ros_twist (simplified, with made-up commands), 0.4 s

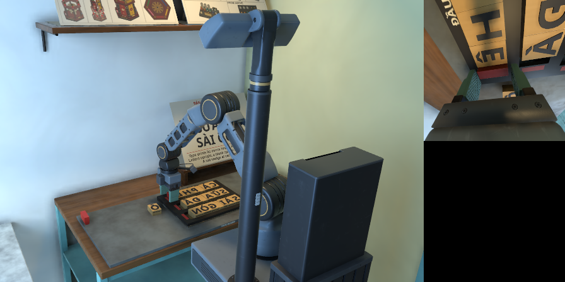R 520 106 49, 0 0 -100, -100 -6 0, 60. Base. Camera -711 695 790, 79 -50 -35, -52 -85 4

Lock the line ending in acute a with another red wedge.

twist: {linear: {x: 0.000, y: 0.008, z: 0.044}, angular: {x: 0.00, y: 0.00, z: 0.00}}
gripper: {position: 0.060}
cmd_vel: {linear: {x: 0.000, y: 0.000}, angular: {z: 0.000}}
